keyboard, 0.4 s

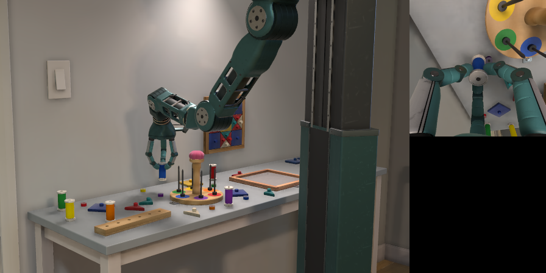R -145 377 1867, 0 100 0, -3 0 -100, 19, tips 0 -17 151, 16 9 151, -15 9 152. Base. Camera 481, 0 15 99, 100 -1 0

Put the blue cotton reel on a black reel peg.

> d29 r70 s38 x15
